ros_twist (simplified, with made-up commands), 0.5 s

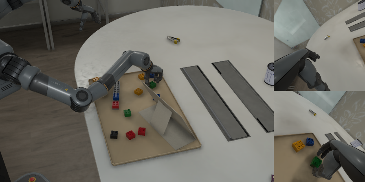R 667 -479 1094, -1 0 -100, 100 -6 -1, 42, tips 17 18 123, 26 76 125, 6 76 125, -13 40 66. L 601 -84 1312, 0 0 -100, -100 0 0, 96, tips 17 13 122, 29 -106 123, 6 -107 125, -18 -107 121. Camera -498 -1458 2225, 57 54 -62, 68 -73 0

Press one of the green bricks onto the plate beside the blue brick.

right_twist: {linear: {x: 0.000, y: 0.001, z: -0.016}, angular: {x: 0.00, y: 0.00, z: 0.00}}
right_gripper: {position: 0.026}
right_thumb: {thumb_x: -0.002, thumb_y: 0.001, thumb_z: 0.002}
right_index: {index_x: -0.001, index_y: -0.015, index_z: 0.000}
right_middle: {middle_x: 0.000, middle_y: -0.015, middle_z: 0.001}
right_ring: {ring_x: 0.000, ring_y: 0.000, ring_z: 0.004}
left_twist: {linear: {x: 0.000, y: 0.000, z: 0.000}, angular: {x: 0.00, y: 0.00, z: 0.00}}
left_gripper: {position: 0.096}
left_thumb: {thumb_x: 0.000, thumb_y: 0.000, thumb_z: 0.000}
left_index: {index_x: 0.000, index_y: 0.000, index_z: 0.000}
left_middle: {middle_x: 0.000, middle_y: 0.000, middle_z: 0.000}
left_ring: {ring_x: 0.000, ring_y: 0.000, ring_z: 0.000}
